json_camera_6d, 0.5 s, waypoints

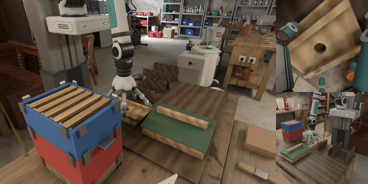R -62 57 777, -1 88 47, -54 39 -75, 147, tips 0 -81 147, 113 -36 129, 48 66 147, -48 66 147, -113 -37 129. Base. Camera 467, 1 -88 -47
{"arm": {"position": [-0.062, 0.057, 0.777], "rotation": [0.842, 0.262, -0.471, -0.539, 0.387, -0.748], "gripper": 0.147, "thumb": [0.000, -0.081, 0.147], "index": [0.113, -0.036, 0.129], "middle": [0.048, 0.066, 0.147], "ring": [-0.048, 0.066, 0.147], "little": [-0.113, -0.037, 0.129]}, "base": [0.000, 0.000, 0.000]}

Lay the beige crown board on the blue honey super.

{"arm": {"position": [-0.062, 0.070, 0.784], "rotation": [0.838, 0.256, -0.482, -0.546, 0.389, -0.742], "gripper": 0.139, "thumb": [0.000, -0.075, 0.147], "index": [0.113, -0.037, 0.129], "middle": [0.045, 0.062, 0.147], "ring": [-0.045, 0.062, 0.147], "little": [-0.112, -0.036, 0.130]}, "base": [0.000, 0.000, 0.000]}
